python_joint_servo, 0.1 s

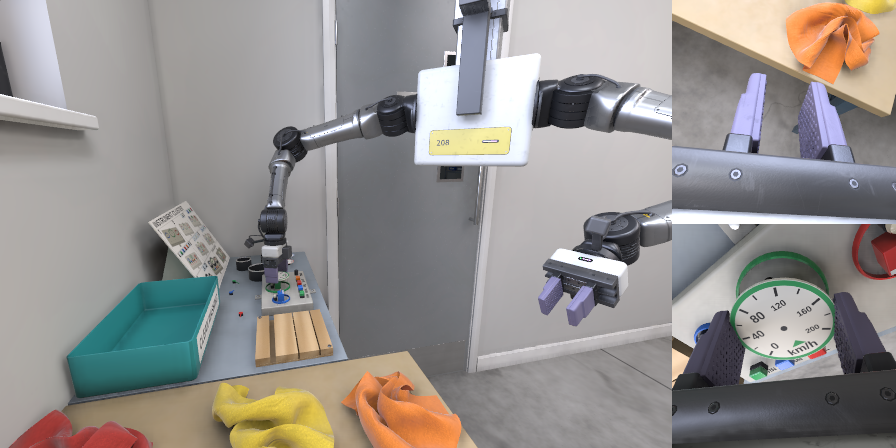R joints 48 76 -95 97 69 -46 -78, 341 -501 923, 0 0 -100, -95 -31 0, 70. L joints 58 59 -101 118 -16 -35 89, 481 205 1055, 75 -43 -50, -50 -87 0, 29. Torso joints 554. Base. Camera 1034 122 1292, -84 -49 -22, -50 87 -1
right.servo_j([0.835, 1.325, -1.660, 1.699, 1.211, -0.810, -1.361])
right.gripper.move(0.070)
left.servo_j([1.007, 1.033, -1.757, 2.065, -0.285, -0.609, 1.553])
left.gripper.move(0.029)
torso.move(0.554)
base.move(0.000, 0.000, 0.000)

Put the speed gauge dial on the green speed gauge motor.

right.servo_j([0.833, 1.318, -1.661, 1.695, 1.208, -0.810, -1.357])
right.gripper.move(0.066)
